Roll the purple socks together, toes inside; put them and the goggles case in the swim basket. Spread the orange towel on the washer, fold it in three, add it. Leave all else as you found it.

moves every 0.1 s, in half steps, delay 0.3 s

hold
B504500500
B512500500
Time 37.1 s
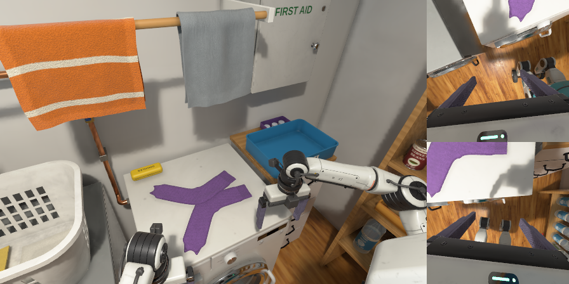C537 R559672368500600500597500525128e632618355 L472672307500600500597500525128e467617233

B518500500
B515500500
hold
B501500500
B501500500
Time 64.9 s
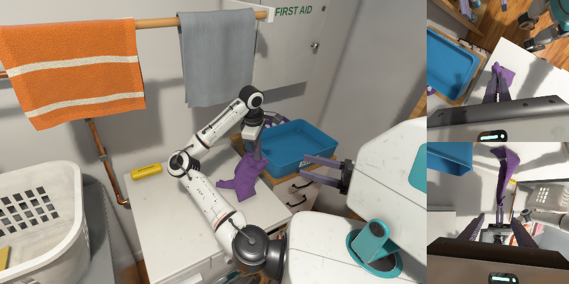C537 R581636402411505545455501410076e706628335 L548641418520598507458515410005e479623386

L573478459e542454503
L564488465e541472508
L559494471e541480512
L559496473e543482511
L557498472e543482509
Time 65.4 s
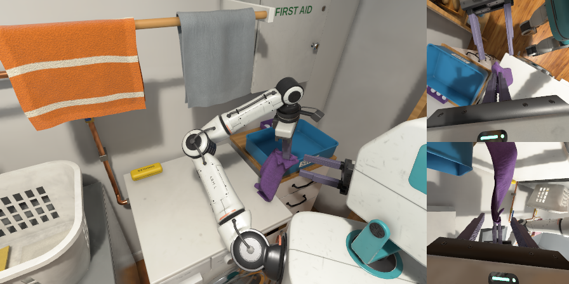C537 R581635402411505545455501410076e706628335 L570632407520598510457518412005e492605387

L557498472e545482507
L557496472e546482505
L546496477
L524498488
hold
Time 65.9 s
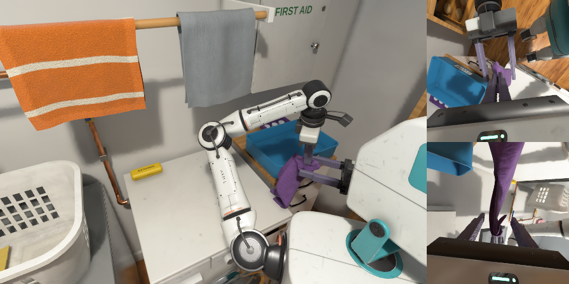C537 R581635402411505545455501410076e706628335 L586631400520598509457517412005e504599390

hold
hold
hold
hold
hold
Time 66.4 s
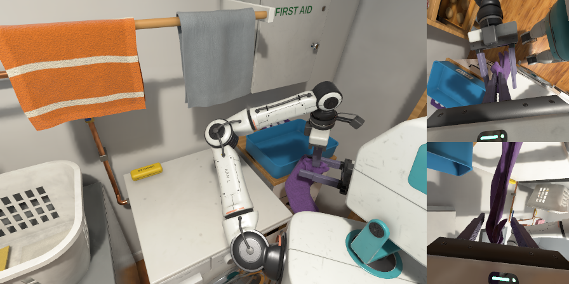C537 R581635402411505544456501410076e706628335 L590630397521597509457518412005e509597390

hold
hold
hold
hold
hold
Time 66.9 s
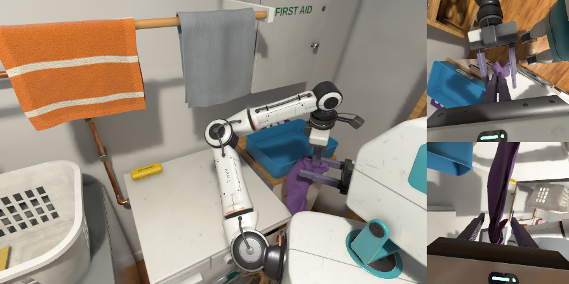C537 R581635402411505545455501410076e706628335 L590630397520597509457518412005e509597390

hold
hold
hold
hold
hold
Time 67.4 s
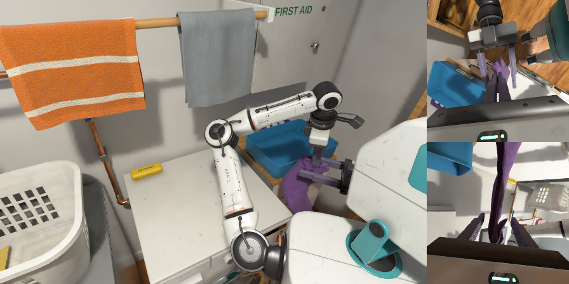C537 R581635402411505545455501410076e706628335 L590630397520597509457518412005e509597390

hold
hold
R500498500500500500460
R500498500500500500460
R500498500500500500460
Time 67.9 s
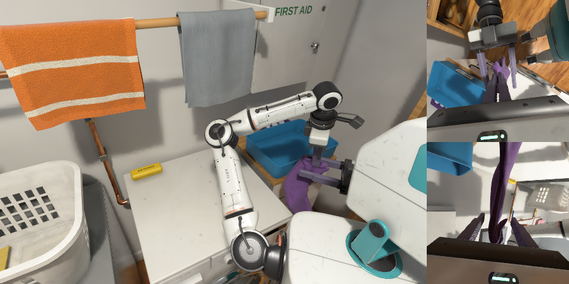C537 R581635402411505545455501410076e706628335 L590630397520597509457518412005e509597390

R500498500500500500460
R500498500500500500460
R500500500500500500464
hold
R500502500
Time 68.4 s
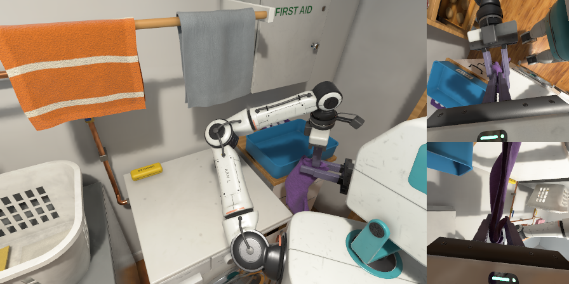C537 R581635402411505545455501410035e706628334 L590630397520597509457518412005e509597390

hold
hold
hold
hold
hold
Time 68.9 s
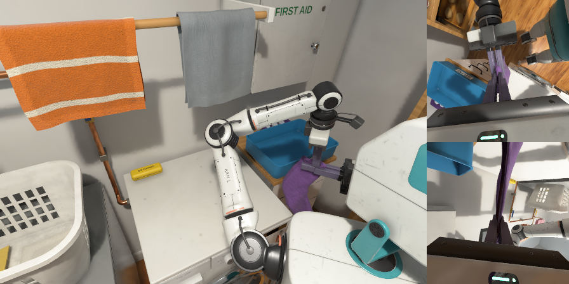C537 R581635402411505544456501410006e706628335 L590630397520597509456517412005e509597390

hold
hold
hold
hold
hold
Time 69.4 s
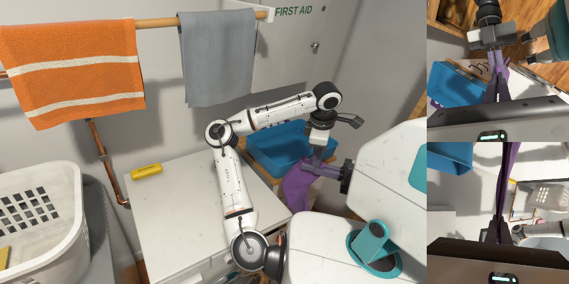C537 R581635402411505544456501410006e706628335 L590630397520597509456517412005e509597390

hold
hold
hold
hold
hold
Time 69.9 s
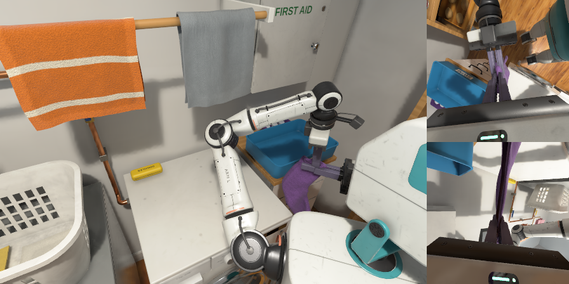C537 R581635402411505544456501410006e706628335 L590630397520597509456517412005e509597390

hold
hold
hold
hold
hold
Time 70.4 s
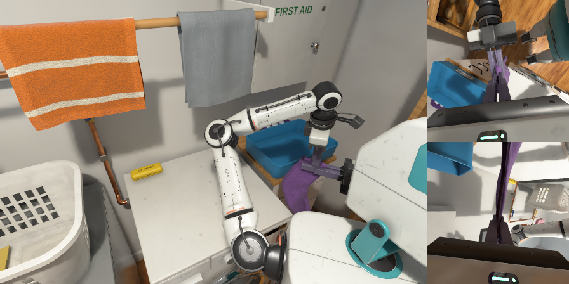C537 R581635402411505544456501410006e706628335 L590630397520597509456517412005e509597390

hold
hold
hold
hold
hold
hold
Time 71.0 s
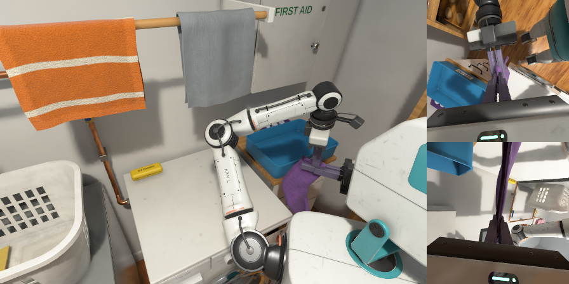C537 R581635402411505544456501410006e706628335 L590630397520597509456517412005e509597390

hold
hold
hold
hold
hold
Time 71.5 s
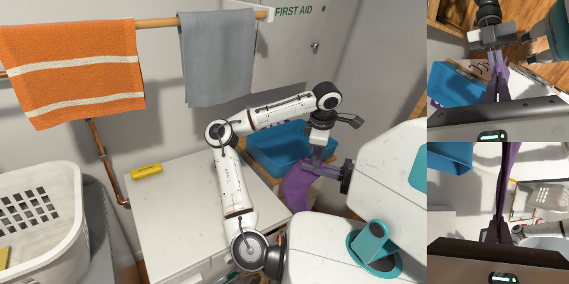C537 R581635402411505544456501410006e706628335 L590630397520597509456517412005e509597390

hold
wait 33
L500498500500500500539
hold
hold
R500500500
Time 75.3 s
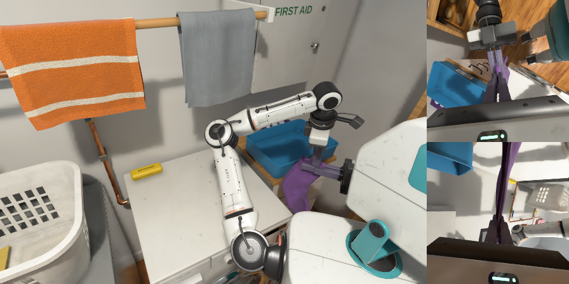C537 R581635402411505544456501410006e706628335 L590630397520597509456517412005e509597390

hold
hold
hold
L498472502
L493434505e510460477
R500498500528498486500 L486426510498500502500e505452468
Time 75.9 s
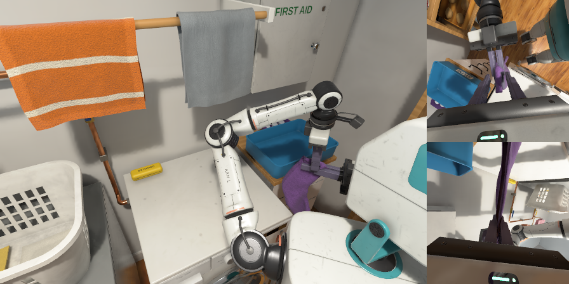C537 R581635402411505545455501410006e706628335 L590630397521597509456517412044e509597390

R500498500568494466500 L479440517494500501500e500460472
R500500500592494456500 L488466514492500501500e503476482
R500502500598494453500 L502486502492500499500
R500500500598494453500 L513498492492500499500
R500498500598494453500 L516500490492500501500
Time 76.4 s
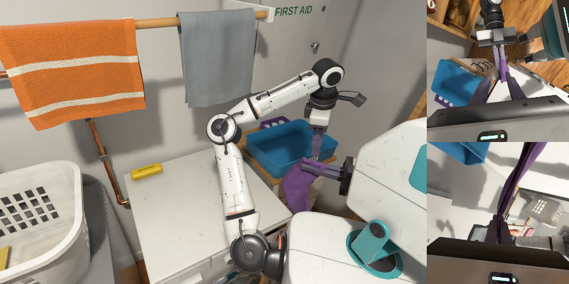C537 R581635402410506544461537416006e706628335 L587615400520598506456514411044e510589385

R500500500598494453500 L514500490492500501500
R500500500598494453500 L514500490492500499500
R500500500598494453500e496486497 L514500490492500499500
R500500500598494453500e496464497 L513500492492500501500e508500501
R500500500598494453500 L513498492492500501500e518500501
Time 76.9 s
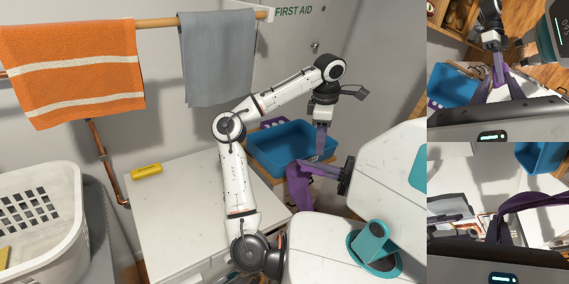C537 R581635402410505544497599483006e706628335 L590615398520598498456507410044e514588385

R500500500598494453500 L515498492492502501500e518502501
R502500500598494453500 L511500494494502499500
R502500500598494453500
R500500500598496453500
R500498500598496453500
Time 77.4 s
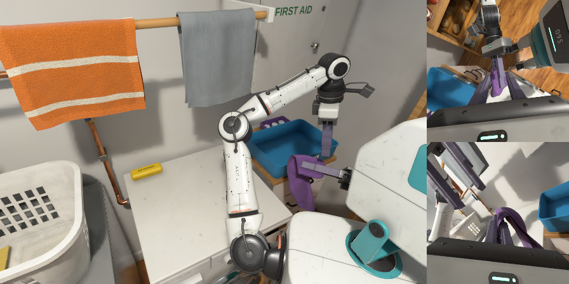C537 R581635402410505544536565567006e706625335 L594614396520598491455500411044e518588386

R502500500598494453500
R500500500599494451500
R498500500598494453500
R500500500598494453500
R500500500598494453500
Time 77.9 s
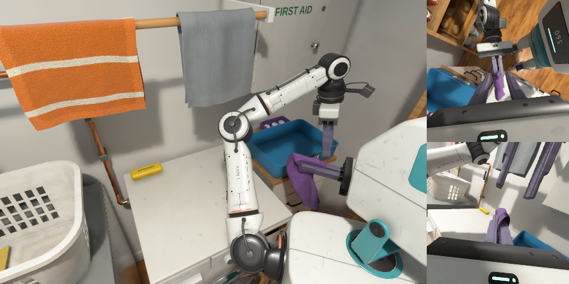C537 R581635402410505544540468586006e706628334 L594615395520597490455500410044e518588386

R500500500598494453500
R500500500598494453500
R500500500598494453500
R500500500598494453500
R500500500598494453500
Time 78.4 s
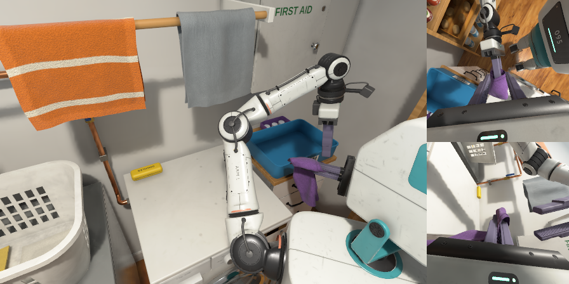C537 R581635402410506544505403522006e706627335 L594615395520597490455500410044e518588386

R500500500598494453500
R500498500598494453500
R500498500598494453500
R500500500598494453500
R500502500598494453500
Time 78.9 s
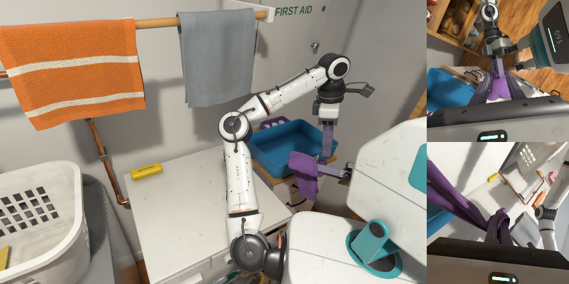C537 R581635402411506544464431437006e706627335 L594615396520597490455500410044e518588386

R500500500598494453500
R500500500598492453500
R500500500598492453500
R500500500598494453500
R500500500598494453500
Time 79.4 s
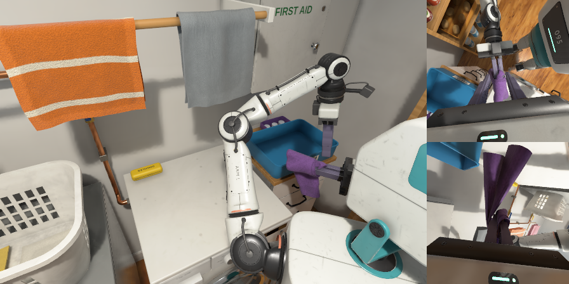C537 R581635402411505544458526413006e706627334 L594615396520597490455500410044e518588386

R500500500598494453500
R500500500598494453500
R500498500570496466500
R500498500530498487500
R500500500
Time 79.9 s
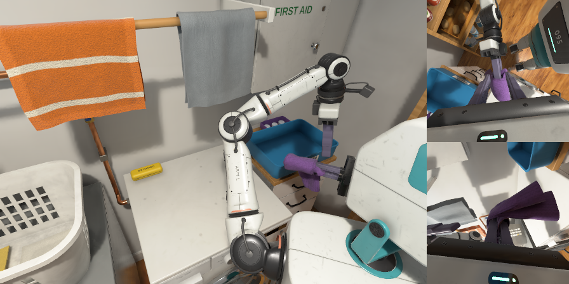C537 R581635402410505544492596472006e706629335 L594615396520597490455500410044e518588386

hold
hold
hold
hold
hold
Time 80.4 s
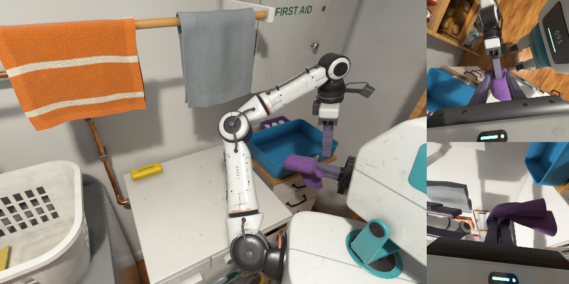C537 R581635402410505544503600494006e706630335 L594615396520597490455500410044e518588386

hold
hold
hold
hold
hold
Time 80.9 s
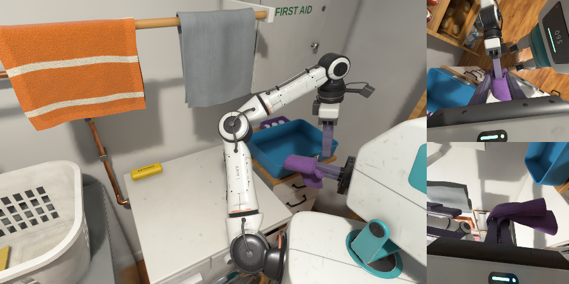C537 R581635402410505544503600494006e706630335 L594615396520597490455500410044e518588386

hold
hold
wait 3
R500500500540498480500
R500500500579496462500
R498500500592494456500e494460497
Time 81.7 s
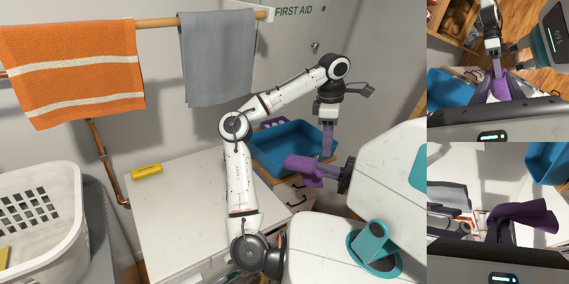C537 R581635402410505544503600494006e706630335 L594615396520597490455500410044e518588386

R500500500592494456500e494450497
R500498500590494457500e498480498
R502500500585496459500e504514501
R502500500586496457500
R500500500590496455500
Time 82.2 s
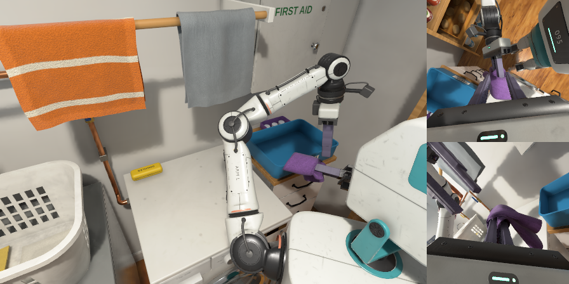C537 R581635402410505544533573560006e705623334 L594615396520597490455500410044e518588386

R500500500594494456500
R502500500594494456500
R500498500592494456500
R500498500592494456500
R500500500592494456500
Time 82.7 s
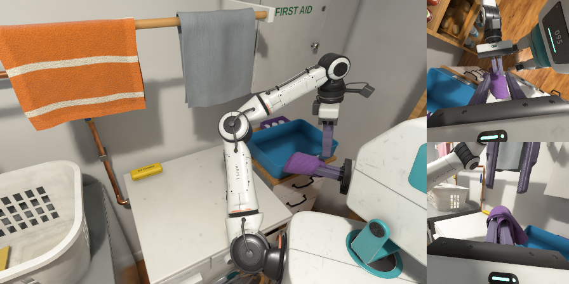C537 R581635402410505544543489589006e706628335 L594615396520597490455500410044e518588386

R500500500590496457500
R500500500561498471500
R500500500526498488500
hold
hold
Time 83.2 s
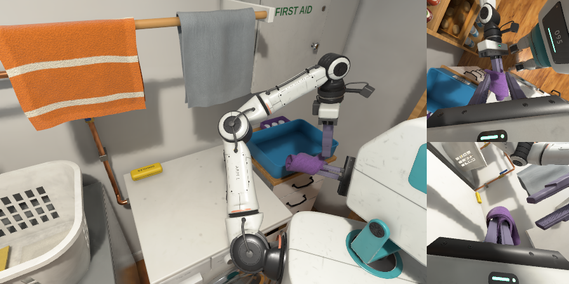C537 R581635402410505544519414548006e706627334 L594615396520597490455500410044e518588386

hold
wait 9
R479528515497498495500 L490530515492498497500
R461554530494498489500 L481560529483496493500
R452566537492498487500 L475576541472498496500
R454566533492498487500 L480574539466502499500
